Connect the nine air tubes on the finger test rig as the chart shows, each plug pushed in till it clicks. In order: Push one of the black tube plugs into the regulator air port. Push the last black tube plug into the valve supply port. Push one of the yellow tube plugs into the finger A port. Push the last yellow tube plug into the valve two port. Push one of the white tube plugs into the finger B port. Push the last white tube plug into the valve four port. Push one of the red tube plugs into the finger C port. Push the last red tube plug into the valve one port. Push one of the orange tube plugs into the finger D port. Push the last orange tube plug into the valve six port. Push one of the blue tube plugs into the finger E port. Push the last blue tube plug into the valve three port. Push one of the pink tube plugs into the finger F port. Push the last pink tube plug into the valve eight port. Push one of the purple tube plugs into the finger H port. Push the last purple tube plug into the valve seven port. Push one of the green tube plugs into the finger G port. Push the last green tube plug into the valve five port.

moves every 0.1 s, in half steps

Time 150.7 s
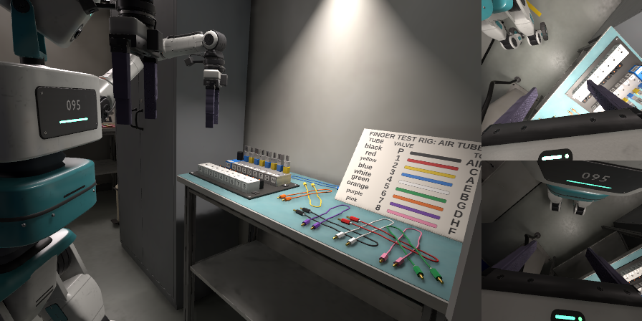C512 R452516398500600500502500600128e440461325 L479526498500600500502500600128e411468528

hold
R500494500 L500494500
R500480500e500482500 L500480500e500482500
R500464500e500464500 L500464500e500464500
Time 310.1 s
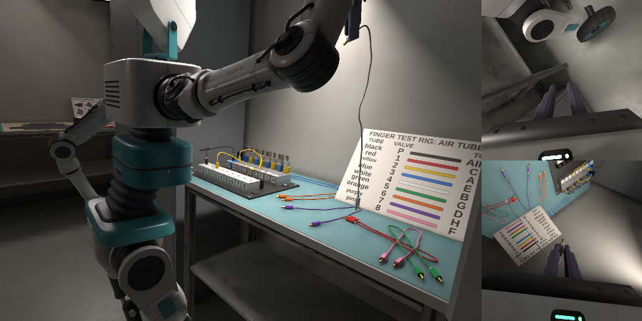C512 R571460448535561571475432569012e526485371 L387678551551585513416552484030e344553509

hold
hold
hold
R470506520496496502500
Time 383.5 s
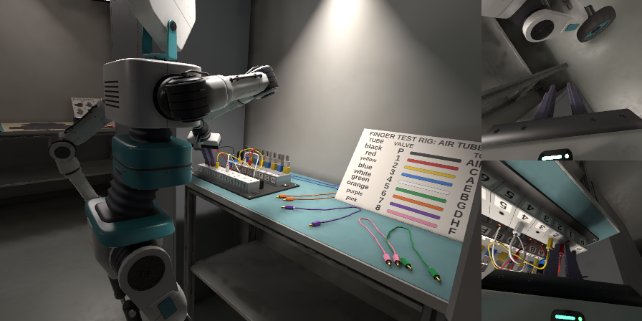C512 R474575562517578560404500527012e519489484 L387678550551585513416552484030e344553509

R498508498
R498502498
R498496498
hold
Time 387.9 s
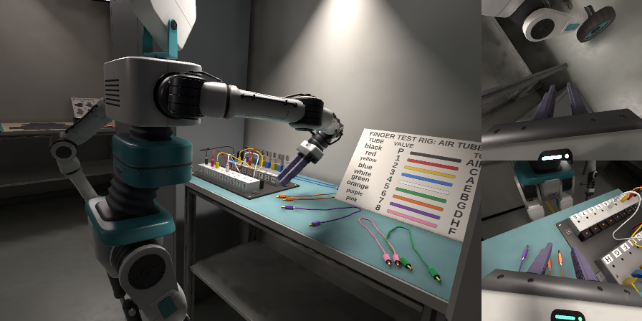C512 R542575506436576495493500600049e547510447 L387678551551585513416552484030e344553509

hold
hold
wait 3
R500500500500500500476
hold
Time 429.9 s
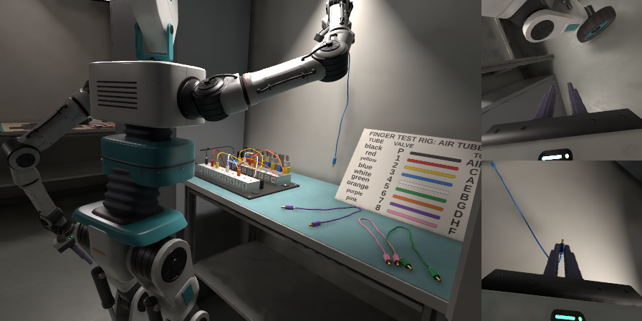C512 R598456556533542585449433553012e558476444 L357678528542585532429552453030e333553473

hold
hold
hold
hold
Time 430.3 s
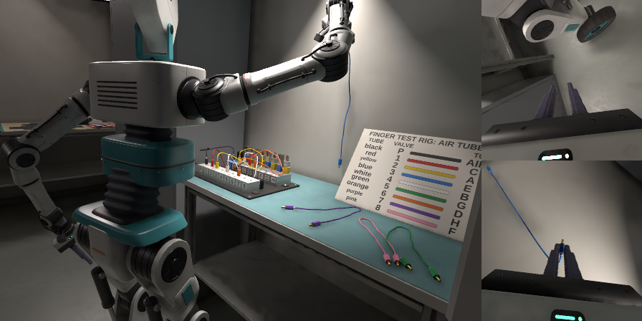C512 R598456556533542585449433553012e558476444 L357678528542585532429552453030e333553473

hold
hold
hold
hold
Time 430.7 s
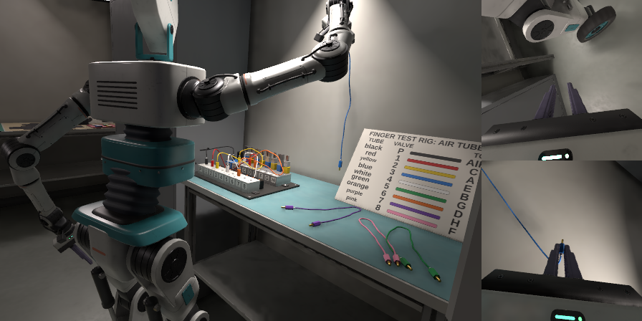C512 R598456556533542585449433553012e558476444 L357678528542585532429552453030e333553473

hold
hold
hold
hold
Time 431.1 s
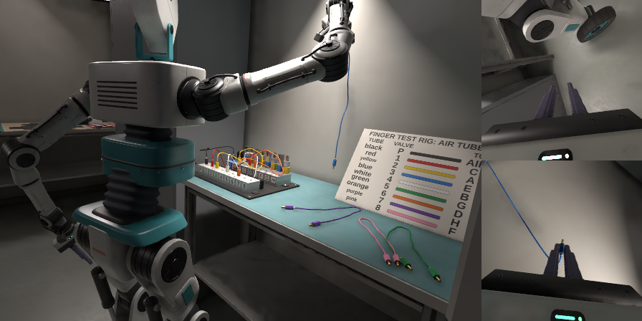C512 R598456556533542585449433553012e558476444 L357678528542585532429552453030e333553473

hold
hold
hold
hold
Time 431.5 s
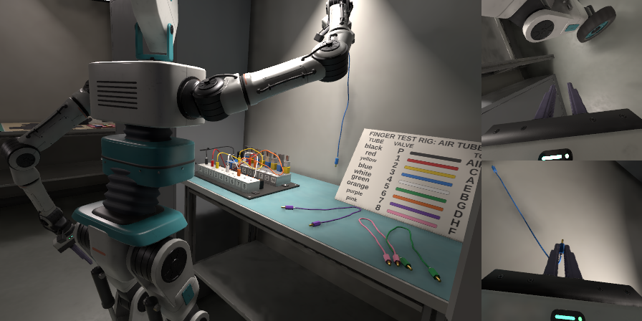C512 R598456556533542585449433553012e558476444 L357678528542585532429552453030e333553473

hold
hold
hold
hold
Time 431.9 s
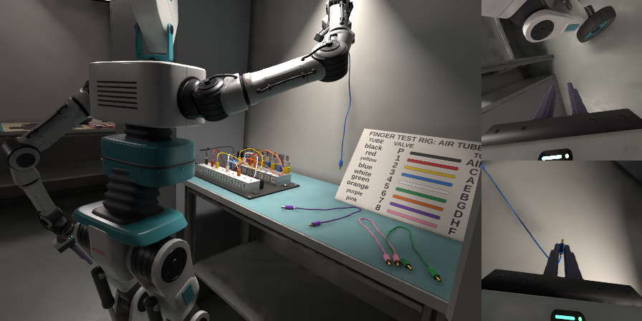C512 R598456556533542585449433553012e558476444 L357678528542585532429552453030e333553473

hold
hold
hold
hold
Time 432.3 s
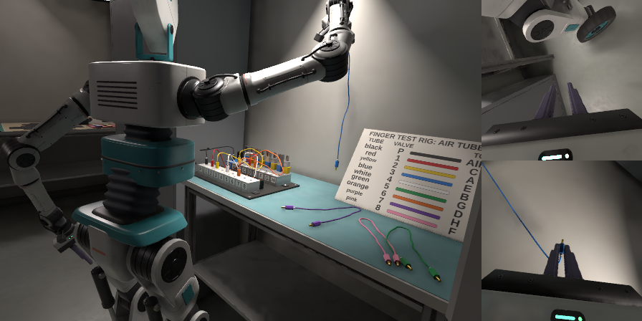C512 R598456556533542585449433553012e558476444 L357678528542585532429552453030e333553473

hold
hold
hold
hold
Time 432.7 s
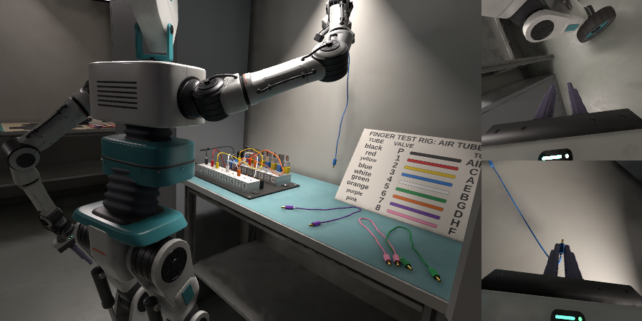C512 R598456556533542585449433553012e558476444 L357678528542585532429552453030e333553473

hold
hold
hold
hold
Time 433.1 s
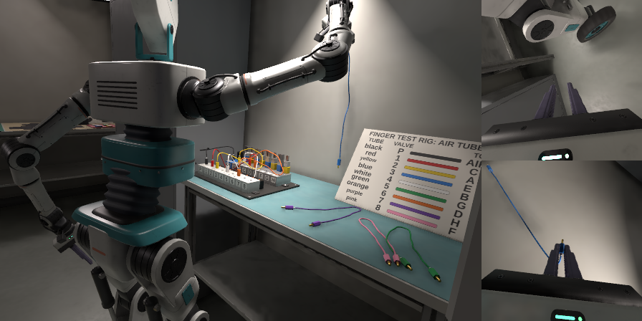C512 R598456556533542585449433553012e558476444 L357678528542585532429552453030e333553473

hold
hold
hold
hold
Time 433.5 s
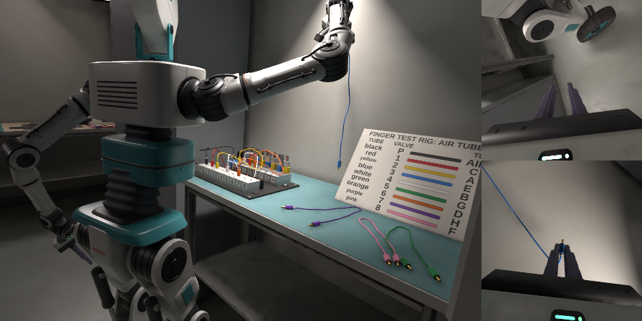C512 R598456556533542585449433553012e558476444 L357678528542585532429552453030e333553473

hold
hold
hold
hold
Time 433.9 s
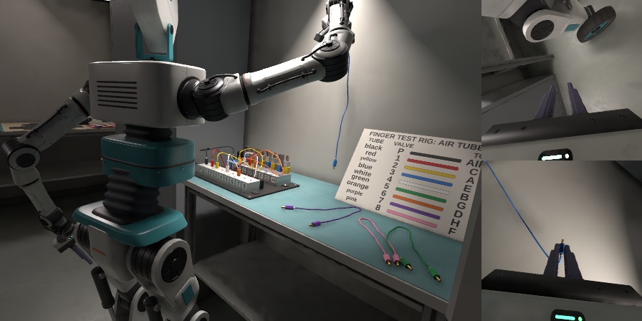C512 R598456556533542585449433553012e558476444 L357678528542585532429552453030e333553473

hold
hold
hold
hold
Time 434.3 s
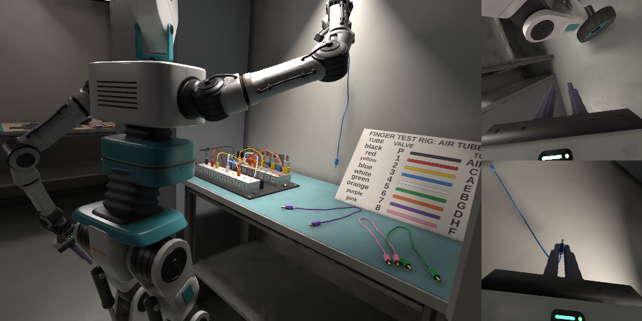C512 R598456556533542585449433553012e558476444 L357678528542585532429552453030e333553473

hold
hold
hold
hold
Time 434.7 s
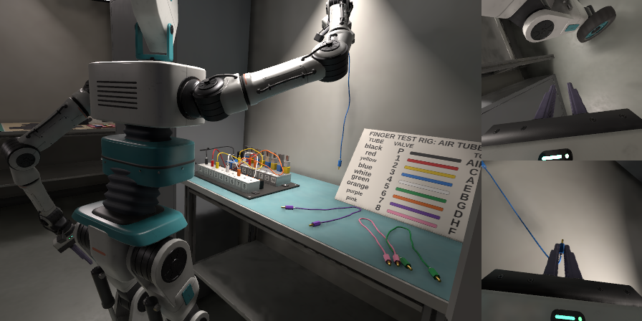C512 R598456556533542585449433553012e558476444 L357678528542585532429552453030e333553473

hold
hold
hold
hold
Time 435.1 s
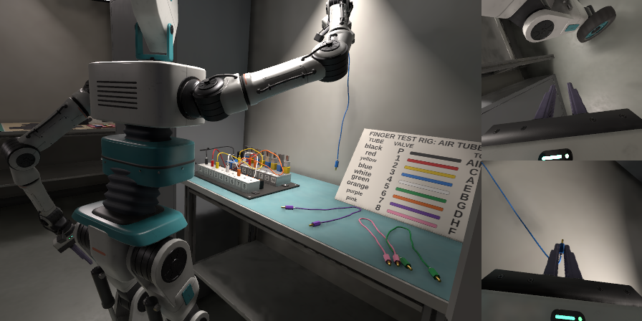C512 R598456556533542585449433553012e558476444 L357678528542585532429552453030e333553473

hold
hold
hold
hold
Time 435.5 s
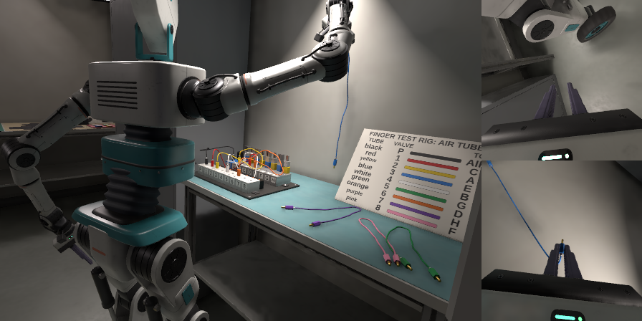C512 R598456556533542585449433553012e558476444 L357678528542585532429552453030e333553473

hold
hold
hold
hold
